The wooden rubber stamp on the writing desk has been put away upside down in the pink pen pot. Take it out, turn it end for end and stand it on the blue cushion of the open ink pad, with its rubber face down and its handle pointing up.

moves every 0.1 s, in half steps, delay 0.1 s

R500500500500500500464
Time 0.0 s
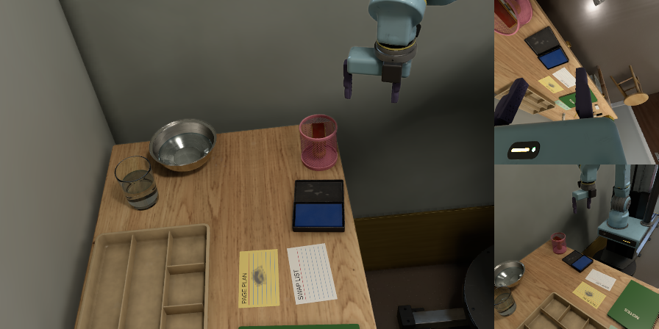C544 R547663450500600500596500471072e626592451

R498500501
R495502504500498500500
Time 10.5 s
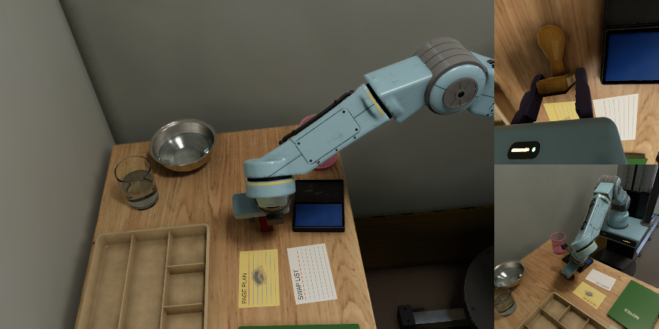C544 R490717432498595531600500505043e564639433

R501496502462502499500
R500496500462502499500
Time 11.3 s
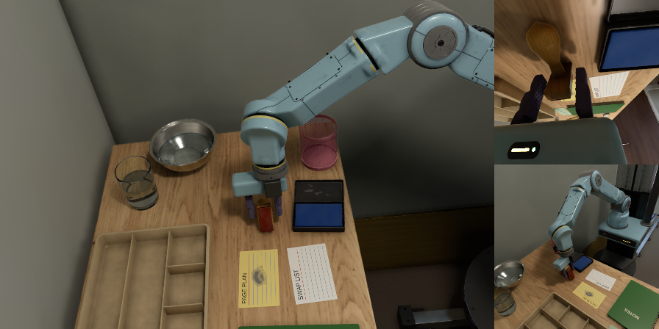C544 R490715432501596474600500505043e563637460

R500500500462502499500
R500500500461502497500
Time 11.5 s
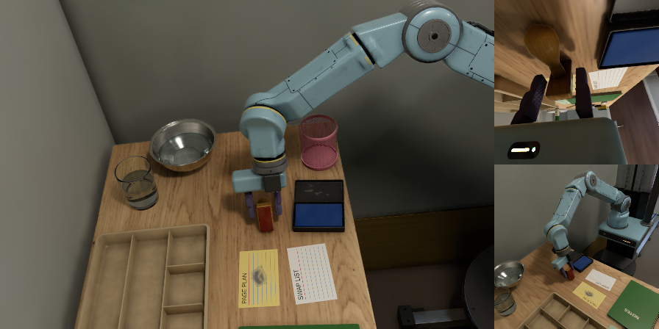C544 R490715432502592460600500505043e563638466

R500500500461500497500
R500502500462500499500
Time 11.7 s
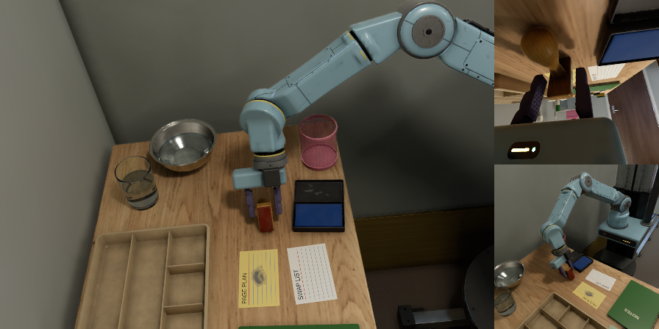C544 R490715432503585447600500505043e563641473

R500500500466500499500
R500500500475500499500
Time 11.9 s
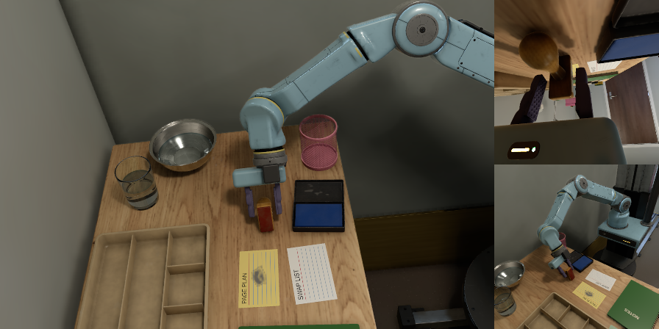C544 R490715432503577436600500505043e562645479

R500500500484500499500
hold
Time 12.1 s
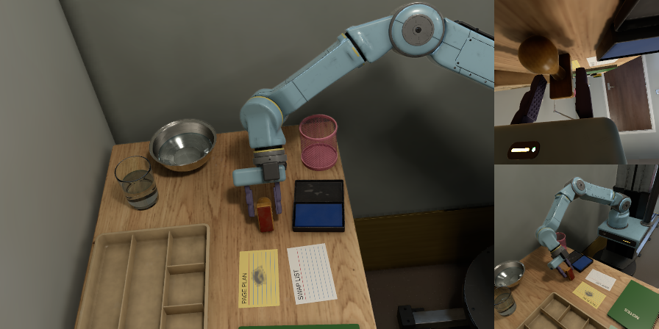C544 R490715432503571430600500505043e562648483

hold
hold
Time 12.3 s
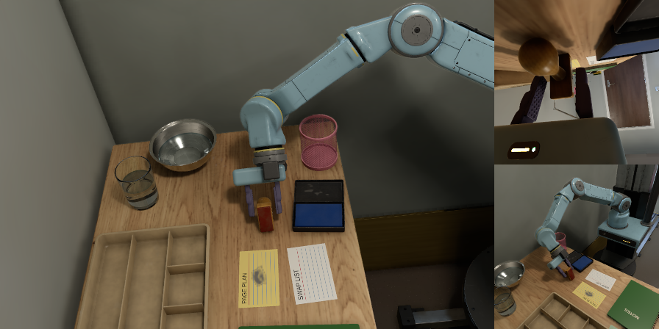C544 R490715432504570429600500505043e562650484

hold
R496498497
R493496495500500500493
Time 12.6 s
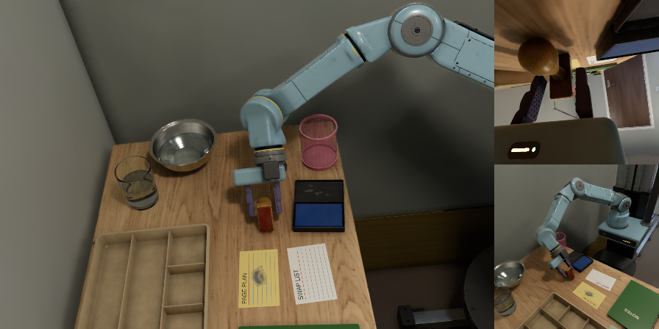C544 R490715432504570429600500505043e562650484

R490496494
R491496495500500500460
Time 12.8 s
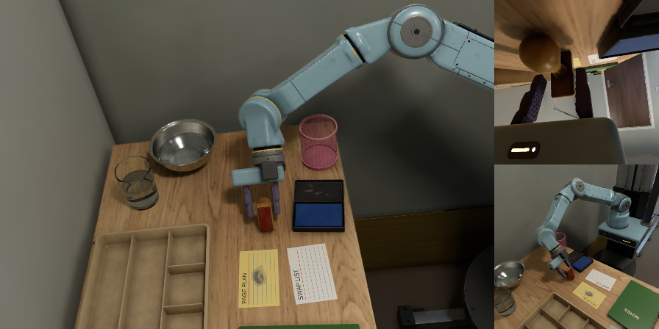C544 R489714431504570429600500505041e562650484

R496498497500500500463
hold
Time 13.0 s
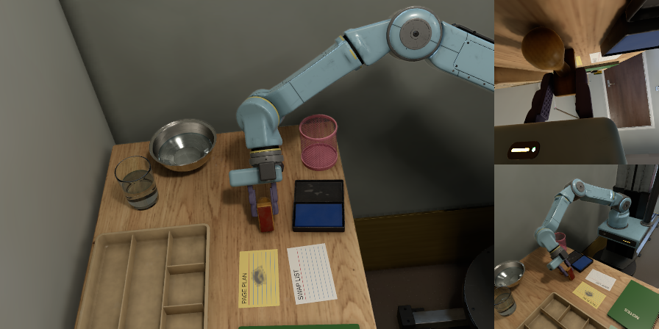C544 R488714431504570429600500505030e561650483

R500500500
hold
R500498500
R500492500501500502500
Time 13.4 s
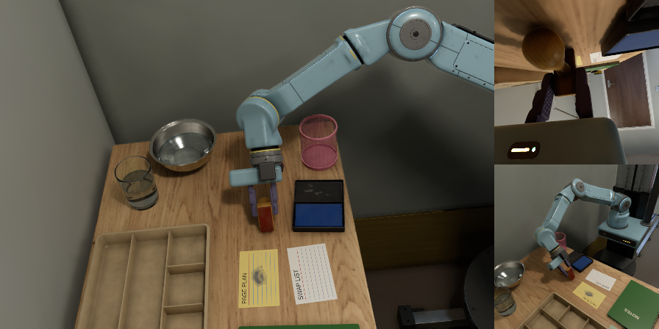C544 R488714431504570429600500505029e561650483

R500482500503498510500
R501470502505496520500
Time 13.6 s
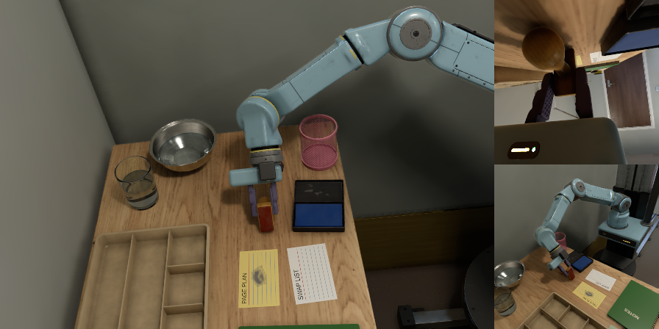C544 R488713431503570429600500505029e561650483

R504462503510492535500
R508462503514488549500
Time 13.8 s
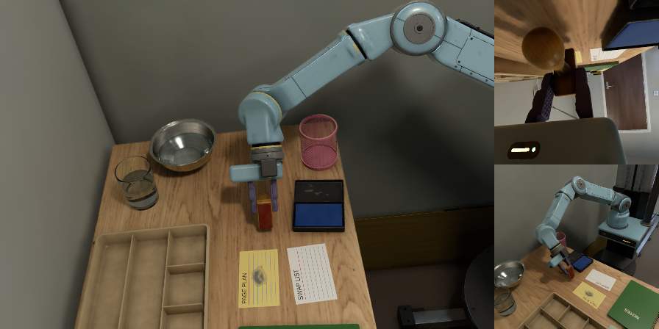C544 R488710431499571430599507507029e563646483

R517468503520484555500
R522478505525482557500
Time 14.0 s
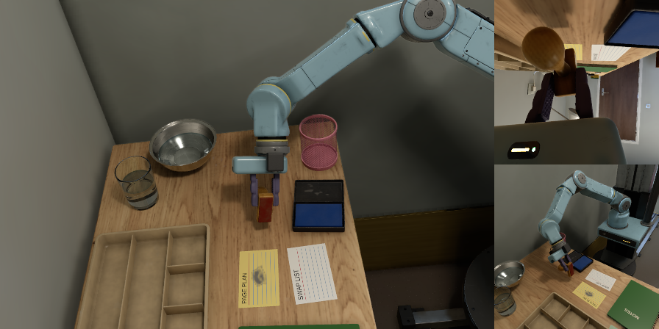C544 R489706431489574434596525512029e568640485

R529490504530482557500
R531498505533482555500
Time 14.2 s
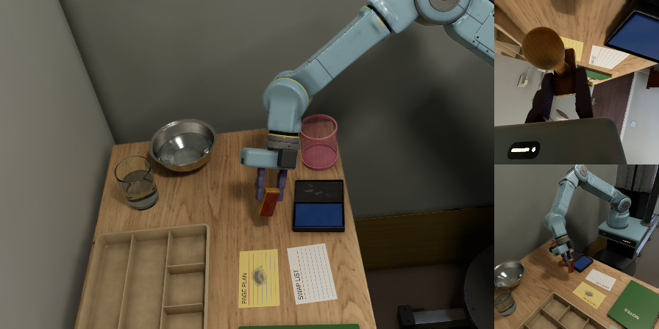C544 R491704431477576440588543521029e574633487

R532502507537482553500
R532502507538482551500
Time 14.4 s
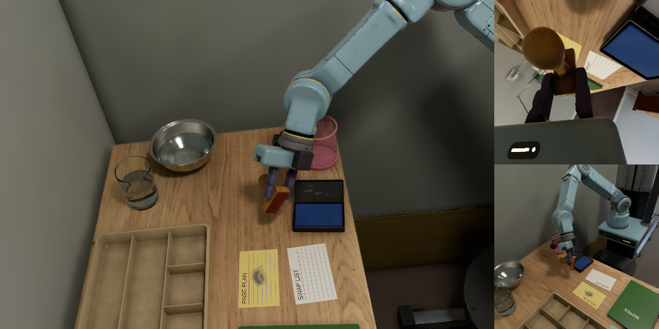C544 R495703432465577447575557533029e579627487

R532500507541482549500
R532500507544484545500
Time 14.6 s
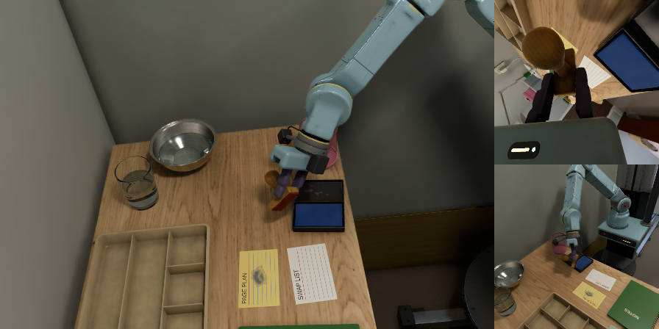C544 R498704432453576455561564546029e584621485

R531500505546484540500
R527498505546486536500
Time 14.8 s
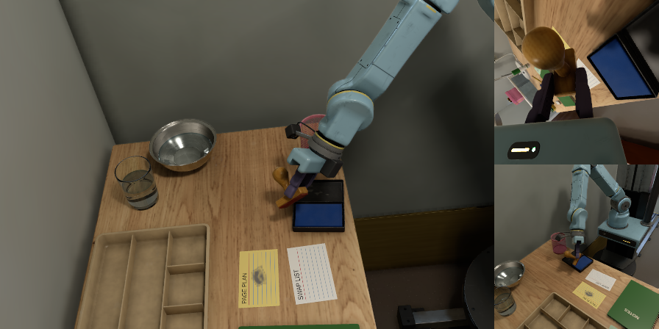C544 R502704433443574464546565560029e588615479

R525500506544488532500e523464396
R524502504541490529500e517476407
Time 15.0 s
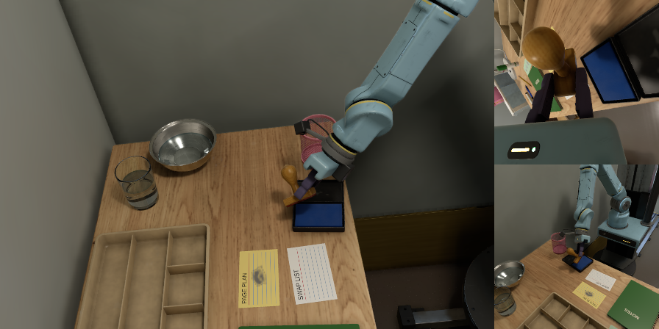C544 R505704434435571473534559573029e591609468

R523506507541492525500e511486413
R519510502543494524500e504496416
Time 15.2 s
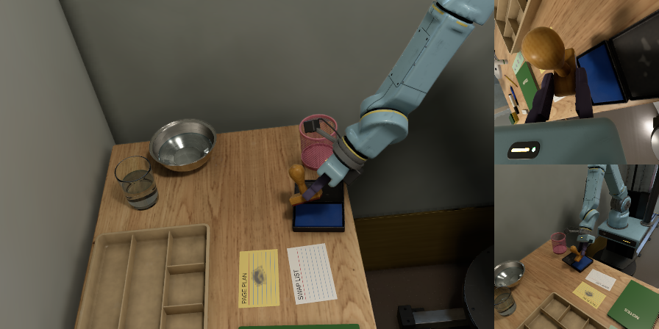C544 R508705434428566481525551583029e593607458

R517518503544494523500
R516522501548494521500
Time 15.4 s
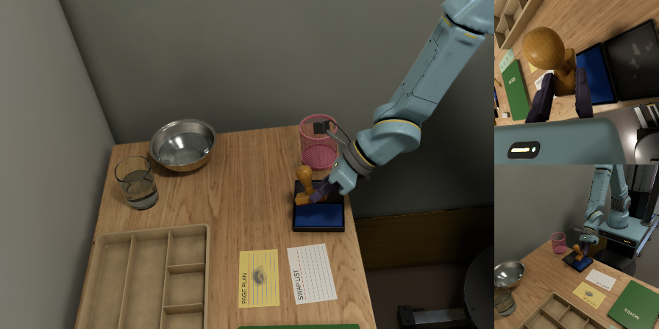C544 R510705435422562489518539590029e594606449

R512526503550496520500
R507528501546496518500
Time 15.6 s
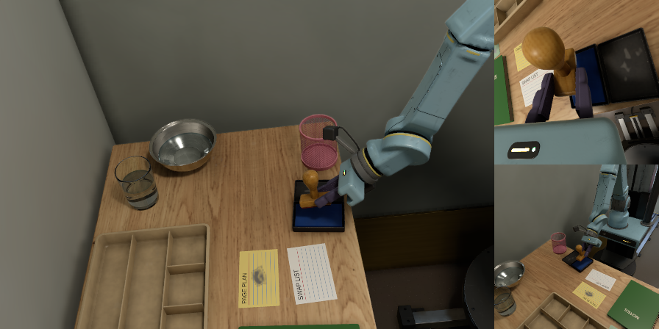C544 R512708435418557497513524596029e592608441

R503526501534498510500
R502518499518500505500e485522459
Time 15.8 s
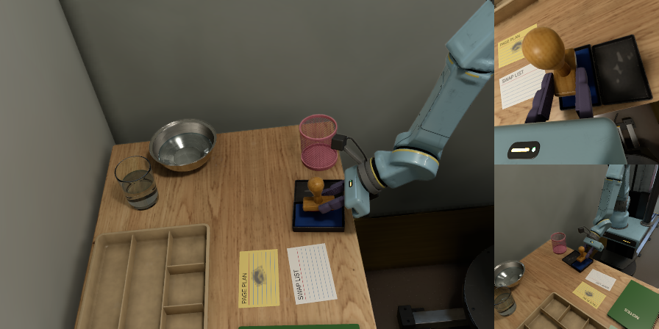C544 R513711435414550505511507599029e590611433

R500512500508500503500e491514471
R499506498e497508484
